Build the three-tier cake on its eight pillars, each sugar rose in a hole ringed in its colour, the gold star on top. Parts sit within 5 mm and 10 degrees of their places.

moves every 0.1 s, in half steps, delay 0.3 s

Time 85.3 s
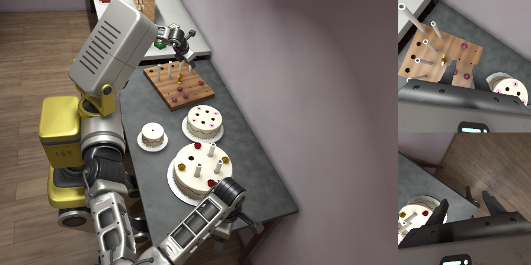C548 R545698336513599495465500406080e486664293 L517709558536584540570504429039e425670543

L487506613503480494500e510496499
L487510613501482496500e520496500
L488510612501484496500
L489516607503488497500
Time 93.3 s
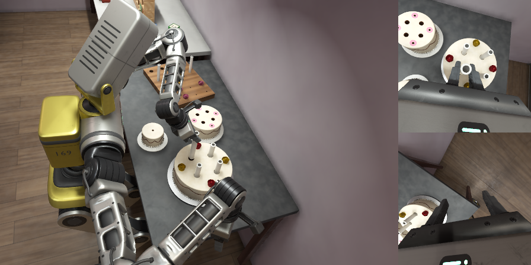C548 R545698336513599495465500406080e486663293 L527708432556581519531500405020e497645492

L500568500
L500580500499500501500
L500580500
L500570500
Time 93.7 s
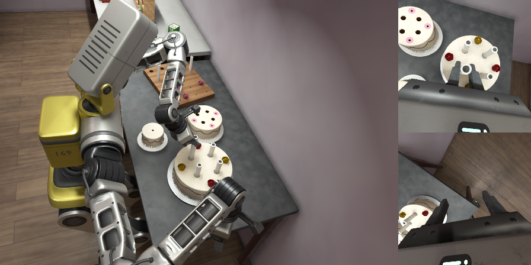C548 R545697336513599495465500406080e486663292 L527716432556580519532500405020e499649491

L499556499
L499536499
L497518500
L500510500
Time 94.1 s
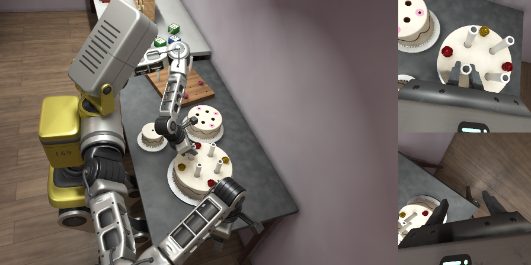C548 R545697336513599495465500406080e486663293 L527729432557580519532500405020e502657488

L499500499
L499498499
hold
hold
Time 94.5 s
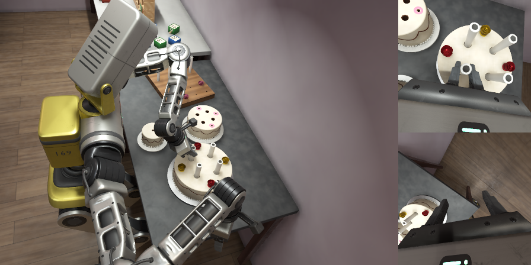C548 R545698336513599495465500406080e486664292 L527729432557580519532500405020e502657488

hold
L499498499499500501515
hold
hold
hold
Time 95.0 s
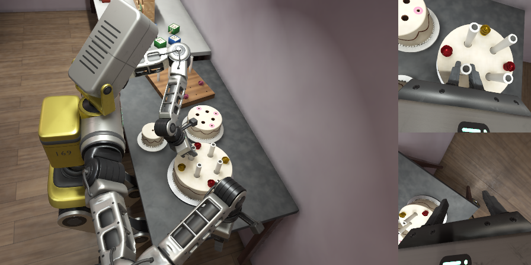C548 R545697336513599495465500406080e486663293 L527729432556580519532500405019e502657488

L501496501
L500478500
L500458500
L500446500
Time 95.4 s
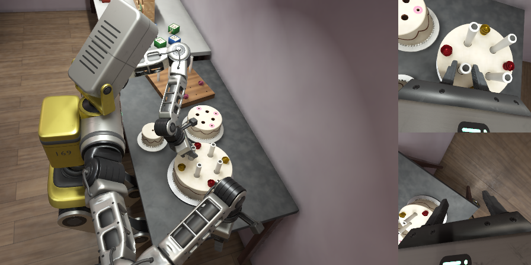C548 R545697336513599495465500406080e486663293 L526729432556581519531500405035e502657488

L500446503499498501500
L503458511494490503500
L508476520489480505540
L512492530486474508540
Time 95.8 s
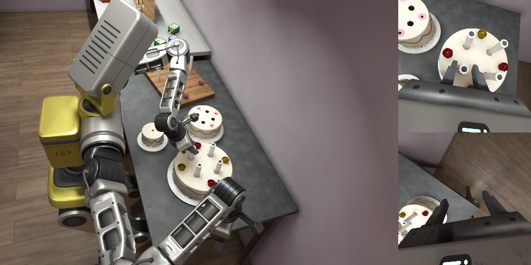C548 R545697336513599495465500406080e486663293 L526720432556581518532500405035e499651491

L515502538483470508540
L516506540480470508500
L516506540480468508500
L516508540483468508500
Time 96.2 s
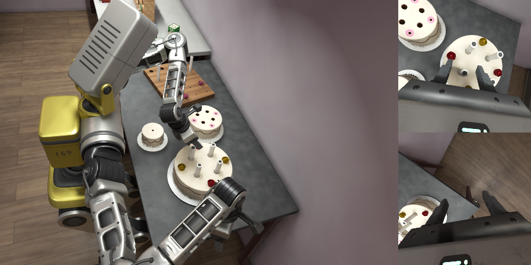C548 R545698336513599495465500406080e486663293 L528715437549585519545494411080e497651498

L516510540483468508500
L515510538481470510500
L515512538481470510500
L515512538483470508500
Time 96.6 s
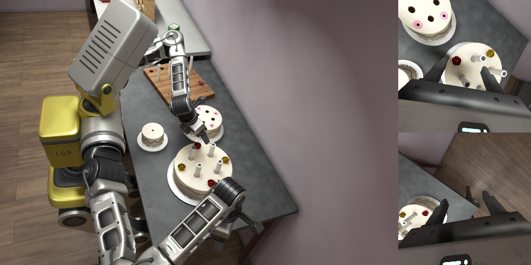C548 R545698336513599495465500406080e486663292 L532717447539591517568485428080e493655506

L516512537481468507500
L516512537481468507500
L516512537481470510500
L516512537481470510500
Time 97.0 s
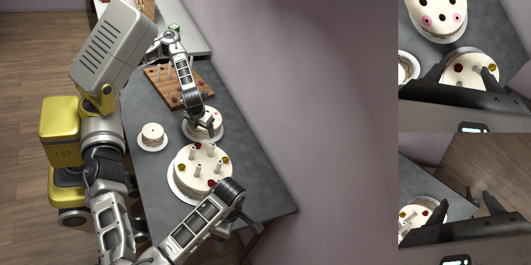C548 R545698336513599495465500406080e486663292 L535719454530594513581481445080e490659514

L516510537483468508500
L516512537483468508500
L516512537481470507500
L516512537480470508500
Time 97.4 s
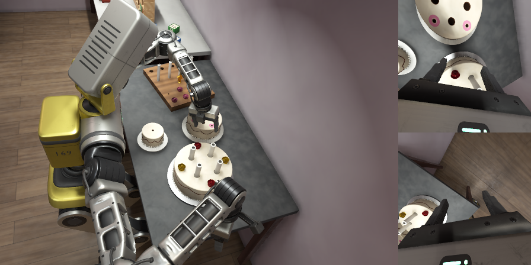C548 R545697336513599495465500406080e486663292 L539722463521598505594481471080e486663519

L516512537481468510500
L518512536483468508500
L518512536483470508500
L516510537481470507500
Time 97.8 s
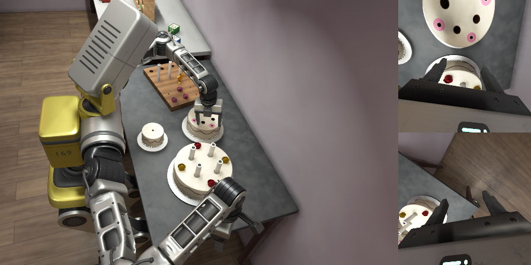C548 R545697336513599495465500406080e486663292 L542724470516599496598484493080e482667523

L516512534481470507500e488510511
Re497496500 L516512534483470508500e490508510
L518512533483472508500
L515508527486476505500
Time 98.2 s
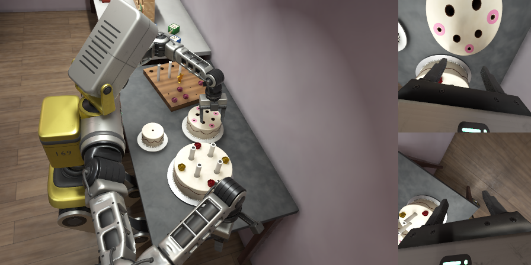C548 R545697336513599495465500406080e486663292 L545727477512598486598491517080e479670526

L510504519490482504500
L504504510
hold
L500500500500500500500
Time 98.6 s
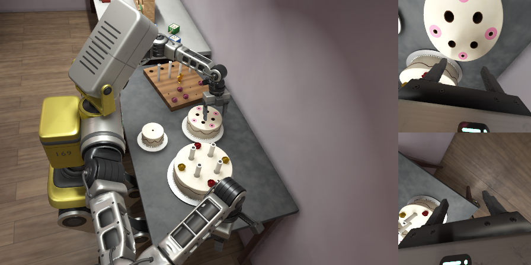C548 R545697336513599495465500406080e486663293 L549729484510597477593499536080e478672527

hold
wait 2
B500500504
B500500517
B500500535
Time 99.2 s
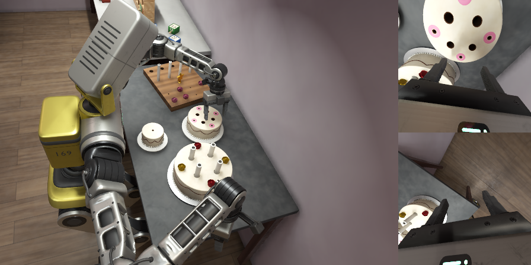C548 R545698336513599495465500406080e486663293 L549729484510597476592500539080e478673527

R503500503 L499500501 B500500551
L498500504 B500500561
R500500503 B499500564
B499500561
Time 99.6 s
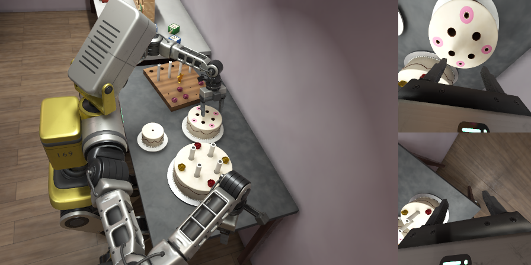C548 R552698347514599497473500404080e497663298 L542729495512597477588500547080e467673531

B500500552
B501500537
R501500497 L501500497 B500500519
L501500497
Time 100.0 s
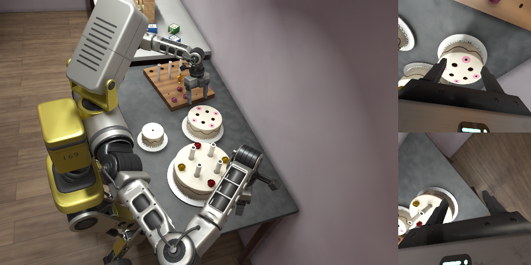C548 R561697369514599499491500400080e516662311 L525729513516597479579500562080e445673535

R500500496 L503500496
hold
R500500500
hold
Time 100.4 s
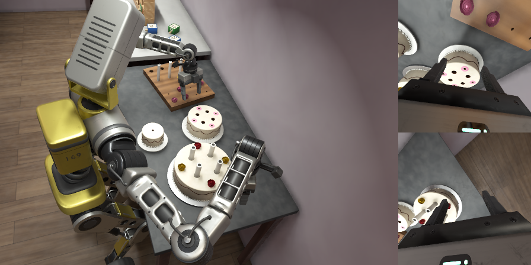C548 R563698373514599499494500400080e519663314 L522729516517597480577500564080e441673535

hold
hold
R499506525 L498512501
R498512555501502502500 L495522503
R497518582502508504500e538452548 L496528504
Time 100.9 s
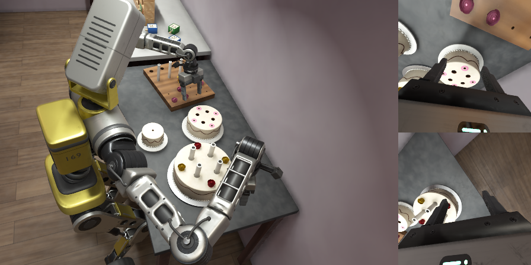C548 R563698373514599499494500400080e519663314 L522729516517597480577500564080e441673535

R497522600503514505500e550458564 L499526503
R495526610504518509500
R494528613506524513500 L500506500
R494528613508528512500
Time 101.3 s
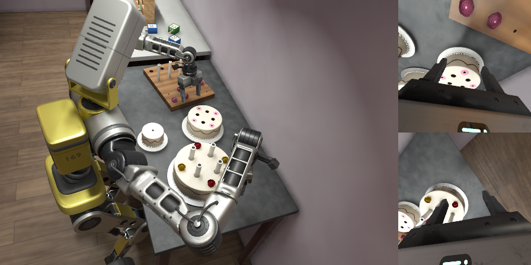C548 R562701389512599499489501401080e526654323 L522734516517597480577500564080e441675535

R494528613509532513500
R495528610510534515500
R495528610510536515500e529492593
R495528610510536515500e523496596
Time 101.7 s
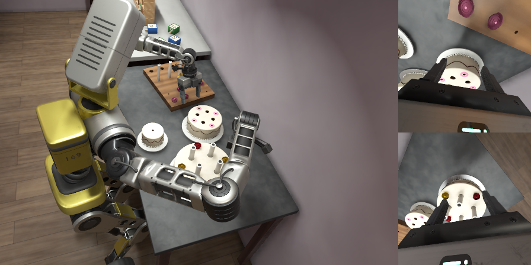C548 R560707412503600502469503405080e536648342 L522735516517597480577500564080e441675535

R495530610510536515500
R495532610510534515500
R497536609508532516500
R497538609507530514500
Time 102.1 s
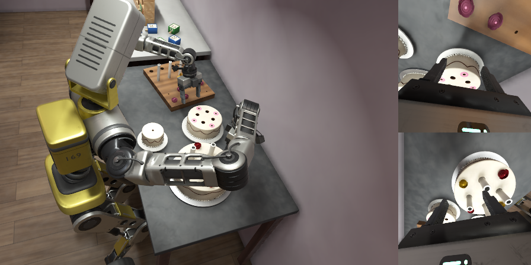C548 R559713436493599509446504416080e542648362 L522735516517597480577500564080e441675535

R497544606507526510500
R498552599506520508500
R499558588505516506500
R499556561504510503500
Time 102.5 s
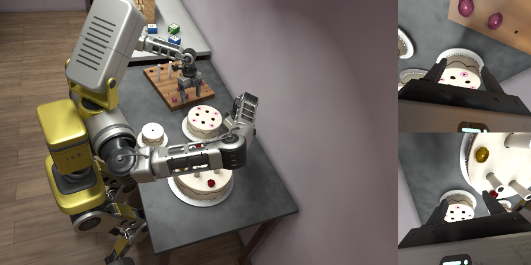C548 R558722459485597516429501430080e544655382 L522735516517597480577500564080e441675535

R501546533e493526535
R504528512e496510518
hold
hold
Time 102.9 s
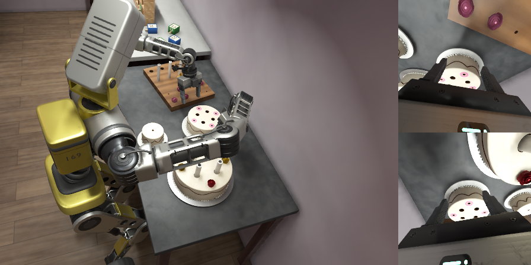C548 R557733472483597520424500436080e542663396 L522735516517597480577500564080e441675535

R500498500
R500502500 L500504500
R500518500 L500520500
R500540500 L500540500
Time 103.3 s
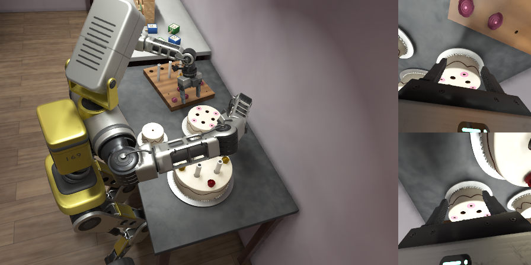C548 R557734473484597520424500436080e542663396 L522735516517597480577500564080e441675535

R501562502 L502560499
R501572502 L502572499
R500570500 L500568500
R500558500500502500500 L500558500
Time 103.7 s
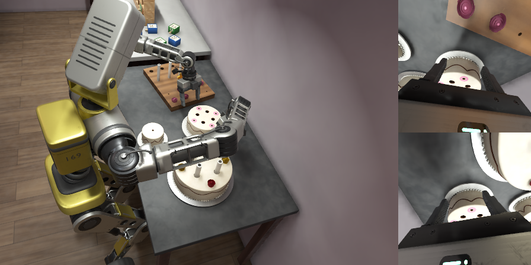C548 R557744473484597520424500435080e542668398 L522744516517597480577500564080e442679535

R500544500 L500546500
R500536500 L499538498
R500534500 L500532500
R498530501 L500528500
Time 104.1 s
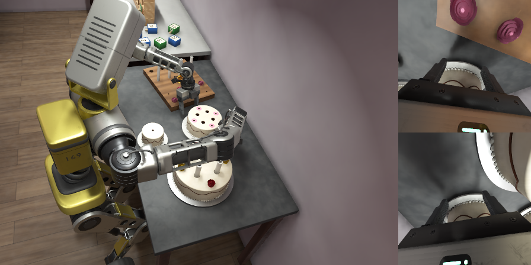C548 R557755473483597520423500436080e541676400 L522755516516597480577500564080e443685534

R493518508 L505516493
R489504514 L513506485
R485500519 L517500480
R484500517 L516500483
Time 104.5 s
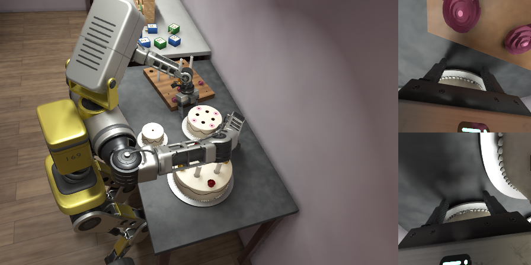C548 R557761474484597520423500436080e540680401 L522761515517597480577500564080e444687533

R484500517 L514498484
R486500516504500503492 L512498483497500499492
R486500516504500503500
hold
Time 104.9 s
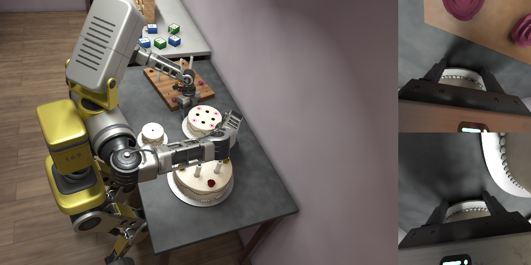C548 R556761475485597519423500436080e539679403 L524761514515597481577500564080e446687532

hold
R485494514 L510494484
R487480513 L511480486
R487462513 L511462486
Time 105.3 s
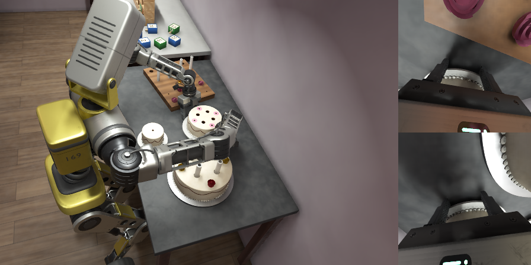C548 R556761475485597518423500436073e539680404 L524761514515597482577501564072e447687531

R487446513 L511444486497500495500
R487438511 L510436484
R488424508 L512422483496502496500e496462506
R486412503504502504500 L512410479496504496500
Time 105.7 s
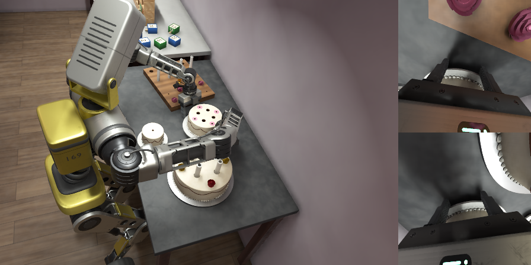C548 R556755476485597518423500436072e540676402 L524756514514597482576501564072e446685532

R484402495504504503500e505432470 L511402472496506496500
R483402484504506503500 L511400463496506496500
R481404471504506504500 L512402452496508496500
R481410458504508504500 L512408440496510497500
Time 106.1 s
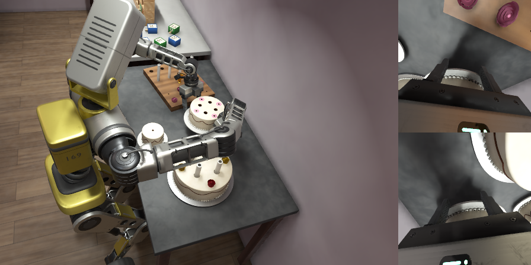C548 R555740473485597518422500438072e542665397 L524740512514597481578501563072e445677533

R481420445504508504500 L512420427498510496500
R480430434505508502500 L512430416497510495500
R479444423504510503500 L513444406496512496500
R478456417504510504500 L512456400496512496500
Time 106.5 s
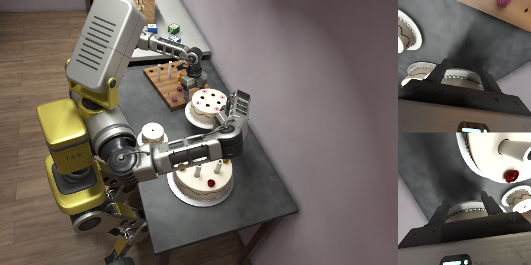C548 R554721461487597520418500443072e543653384 L525722501513597481581500558072e448670532

R479470414504508504500e488480401 L512468394496512496500
R478478412504508504500 L509476393496510496500
R480486411504508503500 L508484391496510496500
R480492411504508503500 L510490390496510496500
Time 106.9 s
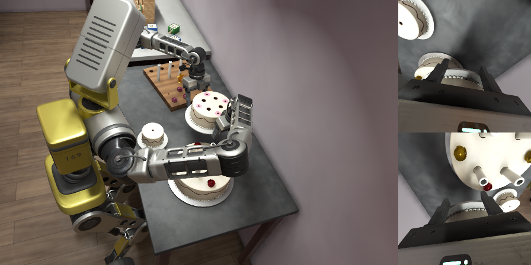C548 R552715443488597521414500448072e542647363 L526715486512597480585501553072e455666528

R483496412504506503500 L510496390496510496500e546490459
R482500415504504504500 L508498391494508496500e544490458
R483504421504504504500e468546413 L504502397496506496500
R486506431 L504504406495506494500
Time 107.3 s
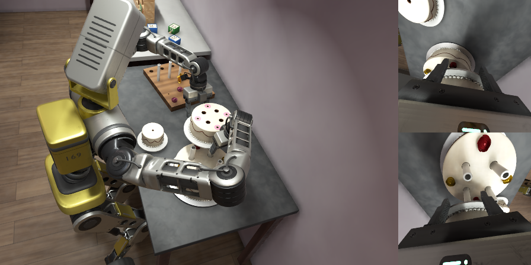C548 R550714422490597521411501454072e537649342 L527715466510597480588501548072e464664521

R488508450 L505504421
R491504469 L504504440
R490500489 L503500461494502496500
R490496503
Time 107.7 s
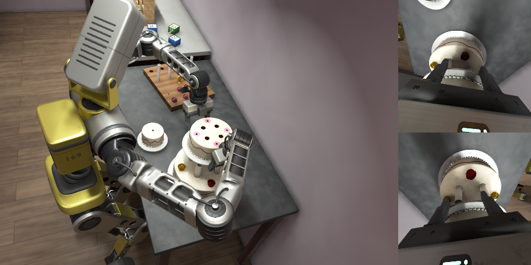C548 R549716406490597522410500456072e530658326 L527717450510597479589501545072e471663513

L505492484
hold
R492494511505498502500
R490498512506496499500 L502496486495500494500
R488502513 L499502485496500493500
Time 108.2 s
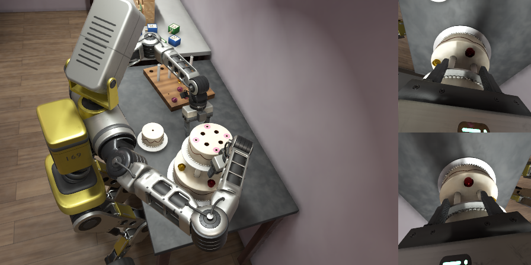C548 R549717403489597521410500456072e528660324 L527718447510597479589501545072e473663511

R488506513506496499500 L499506485496500493500
R490510512 L503508483
R492510511 L504508485
R492508511 L505506484
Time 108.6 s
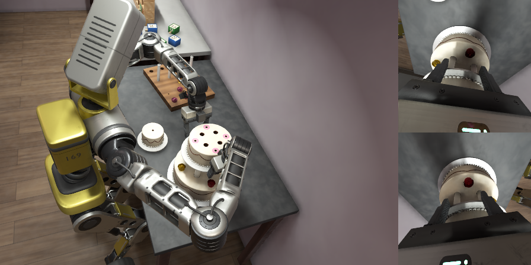C548 R548719403491597522410501456072e528660323 L526719447511597480589499546072e472664512

R492510511 L506504486
hold
hold
hold
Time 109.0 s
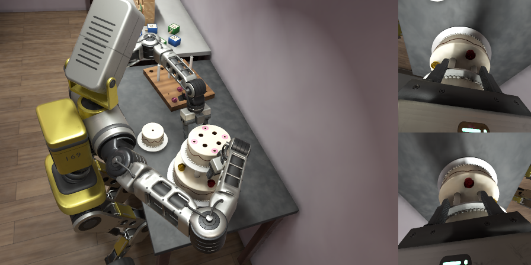C548 R548720403491597523410502456073e528661323 L526721447512597480589499546073e472665512

R493498508 L505490484
R493492508 L505484484
R493488508 L505480484
R492484511 L504480487
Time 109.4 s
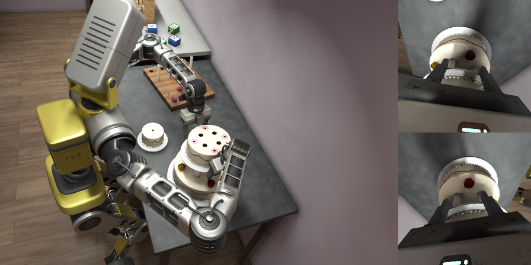C548 R548720403491597523410502456073e528661323 L526721447512597479589499546073e472665512

R494488510 L506484486
R495494507 L507490483
R495502507 L507498483
R493508508 L505506484
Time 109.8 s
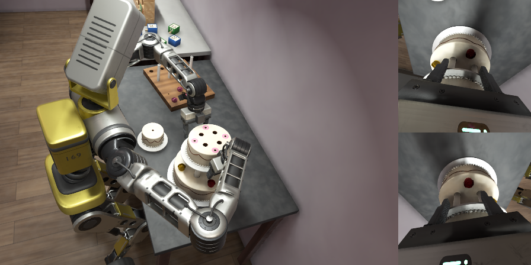C548 R548719403491597523410502456072e528661323 L526720446512597480589499546073e472664512

R492512511 L504510487
R492516511 L504514487
R492512511
hold
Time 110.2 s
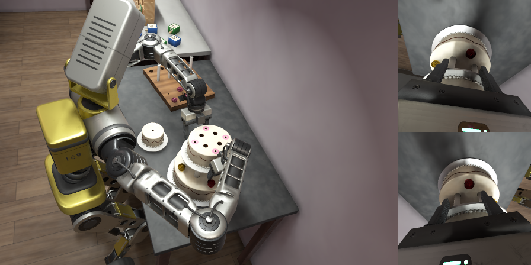C548 R548720403491597523410502456073e528661323 L527720446513597479589498546073e472665512

L503502487
hold
hold
R492492511 L503496487
